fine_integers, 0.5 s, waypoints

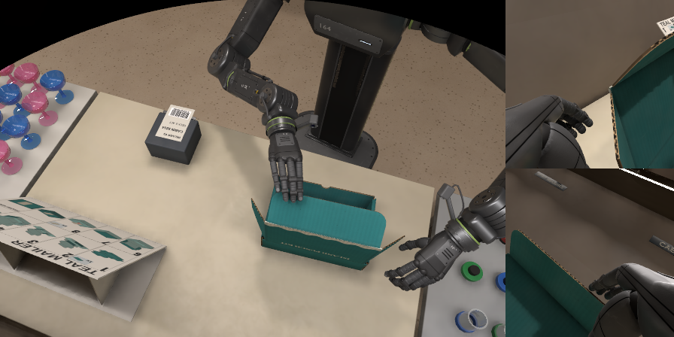R 620 101 255, 64 45 -63, 51 37 78, 81, tips 13 -11 103, 17 85 105, 4 89 105, -10 90 102, -24 87 86. L 621 343 182, 15 -46 -88, -98 6 -20, 61, tips 13 -3 104, 18 -77 105, 3 -76 105, -11 -77 102, -23 -78 91. Base. Camera 942 211 942, -41 -26 -87, -51 86 -2
62027,10080,25538,11492,22440,10632,8060,1272,-1072,10312,1721,8525,10544,365,8916,10501,-1048,9037,10237,-2356,8713,8617,62079,34296,18243,19110,-21301,6691,6102,1304,-272,10435,1755,-7650,10537,348,-7618,10538,-1052,-7667,10245,-2275,-7775,9065,0,0,0

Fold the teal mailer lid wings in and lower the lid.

65964,1476,24107,13127,26643,8875,8060,1270,-372,10412,1719,8344,10538,364,8466,10500,-1048,8636,10238,-2359,8366,8816,62098,34253,18233,19111,-21304,6684,6096,1309,-329,10417,1753,-7665,10536,352,-7697,10569,-1050,-7683,10244,-2275,-7770,9067,7,11,-5
